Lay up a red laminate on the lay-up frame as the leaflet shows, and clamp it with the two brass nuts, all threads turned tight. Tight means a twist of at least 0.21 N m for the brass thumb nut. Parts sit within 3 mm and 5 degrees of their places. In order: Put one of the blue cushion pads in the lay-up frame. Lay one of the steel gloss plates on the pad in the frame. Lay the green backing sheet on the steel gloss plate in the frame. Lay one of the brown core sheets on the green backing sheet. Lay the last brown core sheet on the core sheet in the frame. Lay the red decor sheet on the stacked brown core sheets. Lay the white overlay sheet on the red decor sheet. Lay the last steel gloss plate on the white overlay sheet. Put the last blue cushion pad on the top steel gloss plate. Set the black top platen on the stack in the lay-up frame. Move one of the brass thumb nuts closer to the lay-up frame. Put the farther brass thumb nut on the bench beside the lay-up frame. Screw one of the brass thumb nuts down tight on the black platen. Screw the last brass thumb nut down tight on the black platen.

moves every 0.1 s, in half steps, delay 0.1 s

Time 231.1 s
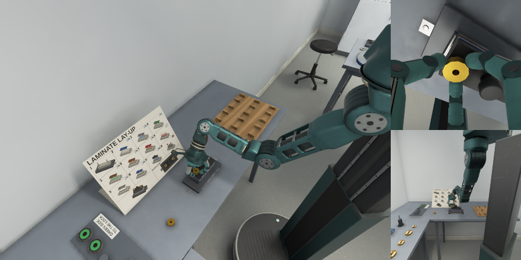C546 R497712392500600500560500580029t500478653i519511652m479512653e566663378

R472500508t500494499i504502500m497501499
R484500483t500495500i504502500
R481500470m505497497
R476500467m508496497
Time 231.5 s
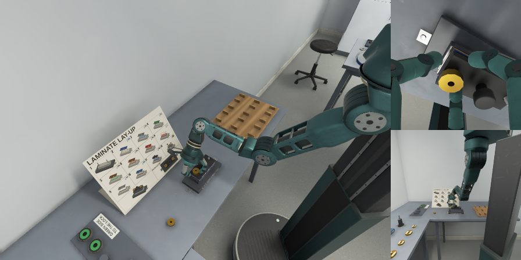C546 R493712393501600500560500580044t500472652i523513652m468519654e562660379

R502498462m511494497
R534498462m514492496
R545500487m510494497
R537500513m502499501
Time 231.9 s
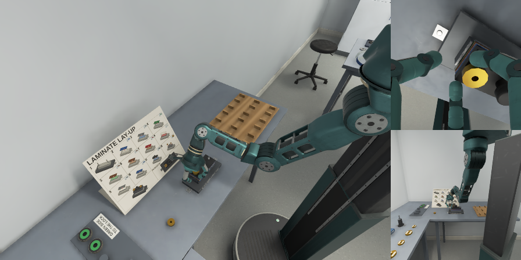C546 R495712386499600500560500580040t500472653i527515653m476514651e565663376

R539502517m498501502
R540502508i493496499
R524502522i491495498
R505500543i490494498
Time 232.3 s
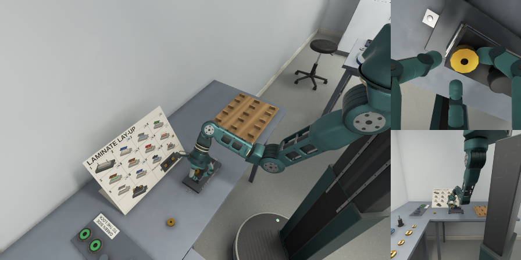C546 R501712390499600500560500580043t500472653i530517654m476514652e570666375

R483500548
R469502540i500500499
R455502524i502501500
R450502502t500509497
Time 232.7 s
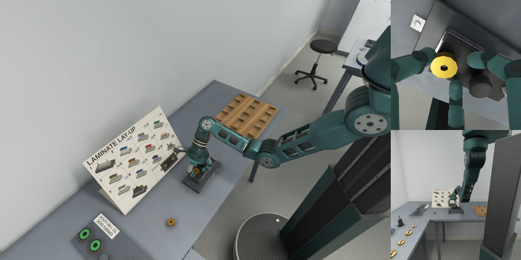C546 R498712396500600500559500581042t500465654i522513652m476514652e567663380

R468500480t500508498i502501501
R488498465t500501500
R486500457m505497499
R476500458m507496498
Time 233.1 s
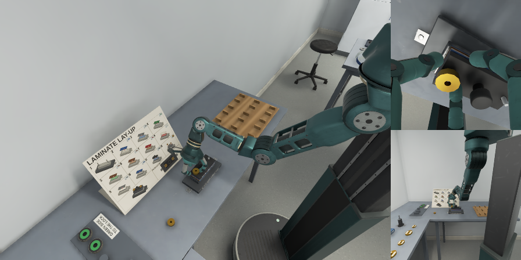C546 R493712394501600500560500580044t500473652i524514653m469518654e562660380

R499500460t500499500m511494497
R531500465m513492497
R546502490m510494497
R540500515m501499500
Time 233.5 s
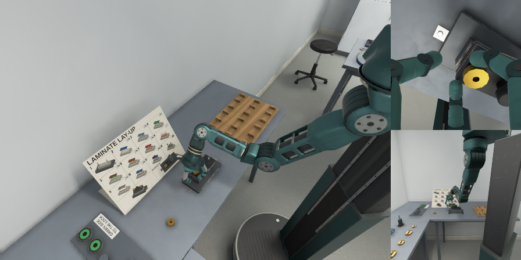C546 R495712386500600500559500580039t500472652i525515653m477513652e565663375

R541500518m497501501
R540500508i494496498
R524502522i491495497
R502502543i490494497
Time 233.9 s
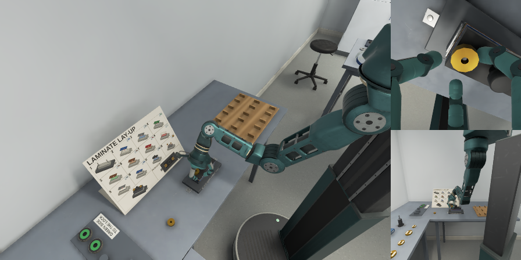C546 R501712390499600500560500580043t500472652i530518654m476514652e570666375

R483500548
R469500540i499500500
R455502524i502501501
R450502502t500510498
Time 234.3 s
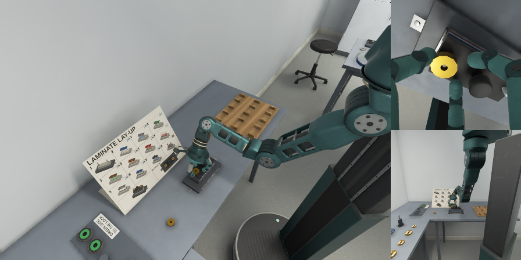C546 R498712396500600499559500581042t500465654i522513652m476514652e567663380

R468500480t500508498
R488498465t500501500
R486498457
R476500458m507496498
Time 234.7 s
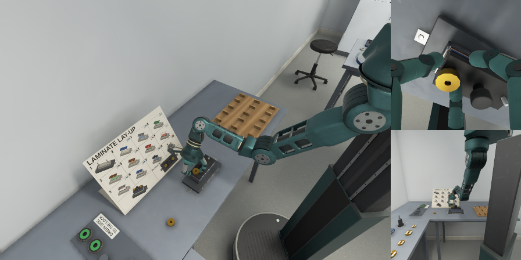C546 R493712394501600500560500580043t500474652i524514652m469518654e562660380

R499500460m511494497
R533500464t500499500m514492496
R546502490
R538500514m501500500
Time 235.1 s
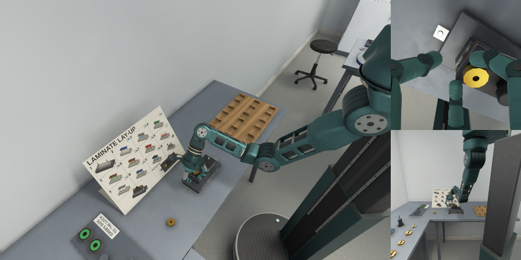C546 R495712386500600500559500580039t500472653i525515653m478513652e565663375

R541502518m497502501
R541502509
R524502522i491495498
R502500543i490494497
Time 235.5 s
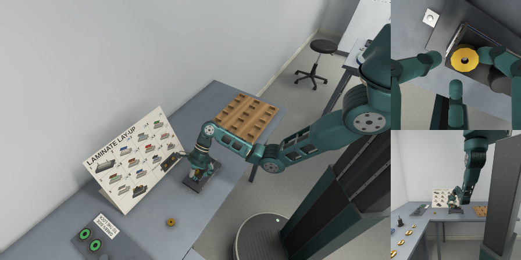C546 R501712390499600500560500580044t500472653i531518654m476514652e570666375

R482500550
R471500541i499500500
R456502522t500507498i502501500
R451502500t500510498i502501501
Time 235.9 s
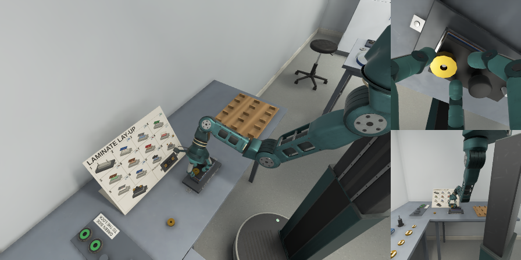C546 R498712396500600499559500581042t500465654i522513652m476514652e567663380

R467500478t500508498i502501500
R488498465t500501500
R485500458m505497499
R477500465t500498500m508495498
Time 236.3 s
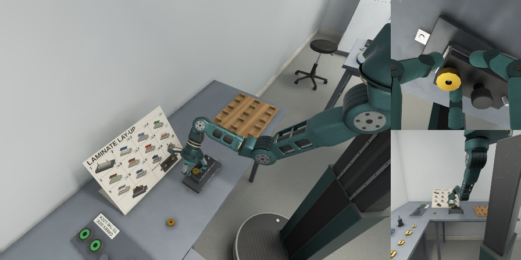C546 R493712394501600500560500580044t500474652i524514652m469518654e562660380

R503500488t500498500m511494497
R535500512m514492496
R537500520m513492496
R519498514m509495497
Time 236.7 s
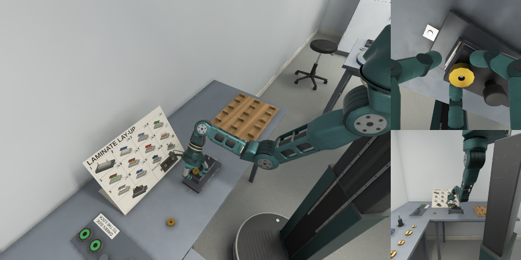C546 R495712391500600500560500580040t500472652i525514652m476514652e564662378

hold
Rm502499499
Rm500500501
Rm499501501
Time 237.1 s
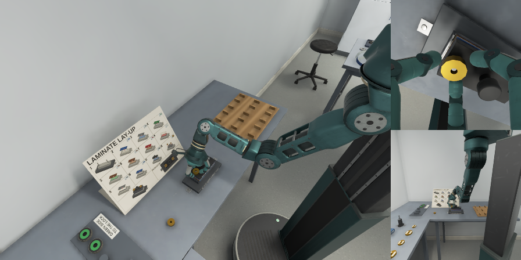C546 R497712393500600500560500580036t500471652i525514652m481511650e566663378

R498500499m498501501
Rm498501501
Rm497502501
Rm497502501
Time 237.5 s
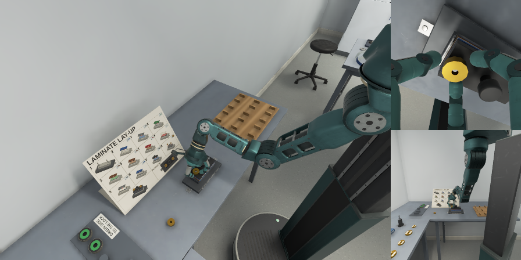C546 R497712392500600500560500580037t500471652i525514652m479512652e566663378

R499502497
hold
R499502486m499501500
R497502458
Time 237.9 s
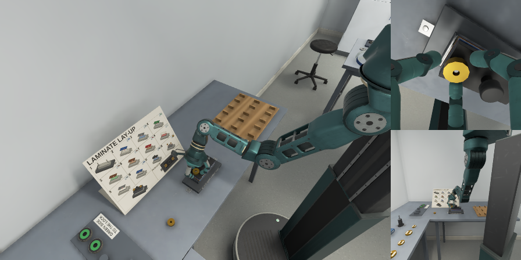C546 R497712392500600500560500580039t500471652i525514652m476514652e566663378

R502502459
R513502489i498499500
R525502508i493496499
R536502506i491495498
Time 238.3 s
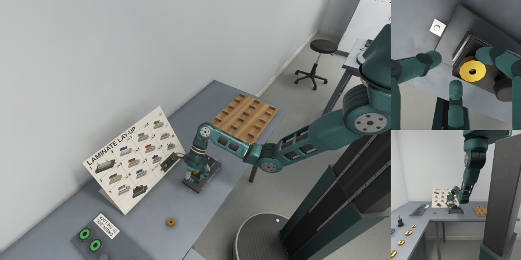C546 R497712388499600500560500580045t500471652i531518654m476514652e567664375

R534502513i490494498
R518502536i487493497
R496502549i487492496
R478500545i494497498
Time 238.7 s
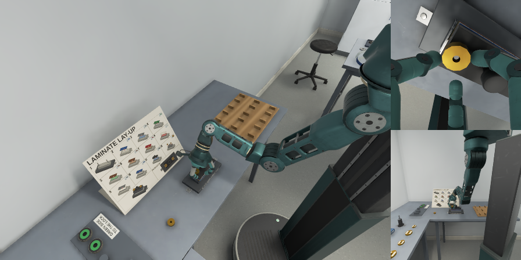C546 R501712393500600500560500580039t500471652i523513652m476514652e570666376

R463500531i502501500
R449502511t500508499i505503502
R458502488t500509498
R481500470t500503499
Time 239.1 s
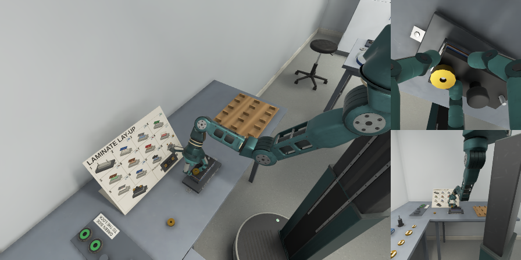C546 R493712396501600500560500580040t500471653i523513652m474515653e563661381

R489500461
R477500461t500498501m507496499
R484502460m510494498
R518502459m513492497
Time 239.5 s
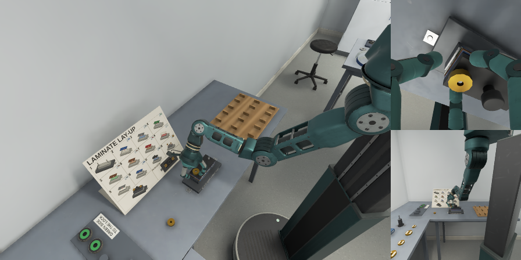C546 R491712390501600500559500580046t500472652i524514653m466520655e561660379

R544502477m513492496
R543500507m503498499
R538500518m498501501
R545502511m496502501
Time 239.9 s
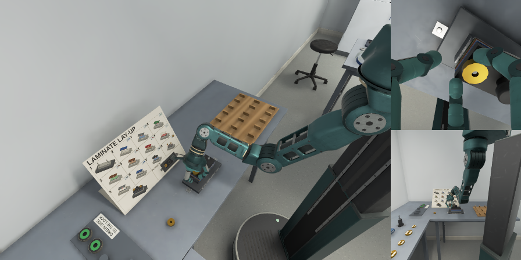C546 R496712387499600500559500581041t500471653i530517654m479512651e567664375

R537502513i492496498
R514502534i489494497
R492502549i489494496
R477500547i496497498
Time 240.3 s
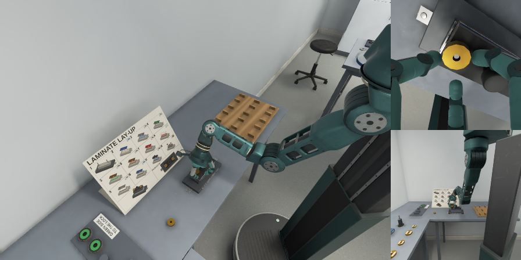C546 R501712393500600500560500580040t500471653i524514652m476514652e570666376

R463500531i501500501
R452502510t500508497i503502501
R458502488t500509497
R479500469t500503499
